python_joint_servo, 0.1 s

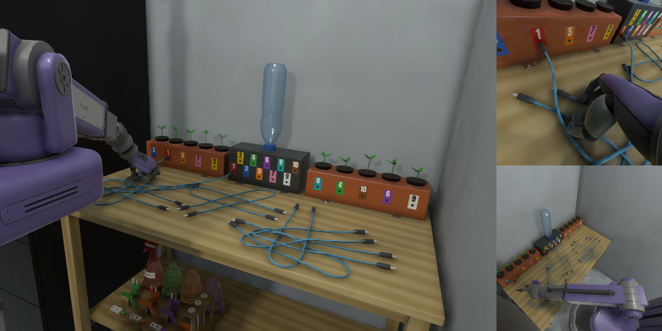R joints -27 69 99 -34 -51 110, 652 229 1, 23 33 -91, 55 -82 -15, 7, tips 17 28 104, 18 65 103, 6 36 87, -9 31 78, -18 32 70. Torso joints 706. Base. Camera -312 -573 444, 89 35 -30, 38 -92 5
arm.servo_j([-0.471, 1.201, 0.099, -0.602, -0.885, 1.917])
arm.gripper.move(0.007)
arm.move_thumb(0.017, 0.028, 0.104)
arm.move_index(0.018, 0.065, 0.103)
arm.move_middle(0.006, 0.036, 0.087)
arm.move_ring(-0.009, 0.031, 0.078)
arm.move_little(-0.018, 0.032, 0.070)
torso.move(0.706)
base.move(0.000, 0.000, 0.000)

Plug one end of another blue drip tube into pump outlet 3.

arm.servo_j([-0.455, 1.193, 0.086, -0.599, -0.871, 1.908])
arm.gripper.move(0.008)
arm.move_thumb(0.018, 0.029, 0.104)
arm.move_index(0.017, 0.067, 0.106)
arm.move_ring(-0.009, 0.031, 0.077)
arm.move_little(-0.018, 0.032, 0.071)
